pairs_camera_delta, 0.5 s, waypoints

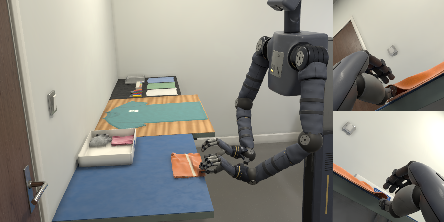R 192 207 2004, -92 39 7, -39 -88 -25, 20, tips 15 30 125, 21 64 125, 4 64 125, -13 65 122, -28 67 109. L 160 253 1775, -94 32 6, 33 91 26, 12, tips 15 -33 124, 21 -60 125, 4 -60 125, -13 -60 121, -28 -62 109. Base. Camera 748, -6 -96 -26

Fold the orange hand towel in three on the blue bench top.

R: position x=+0 y=+0 z=+0 grip=+1 thumb thumb_x=+0 thumb_y=+0 thumb_z=+0 index index_x=+0 index_y=+1 index_z=+0 middle middle_x=+0 middle_y=+0 middle_z=+0 little little_x=+0 little_y=+0 little_z=+0 | L: position x=+24 y=-1 z=+0 grip=-1 thumb thumb_x=+0 thumb_y=+1 thumb_z=+0 index index_x=+0 index_y=+0 index_z=+0 middle middle_x=+0 middle_y=+0 middle_z=+0 ring ring_x=+0 ring_y=+0 ring_z=+0 little little_x=+0 little_y=+0 little_z=+0 | base forward=+0 left=+0 turn_left=+0.0
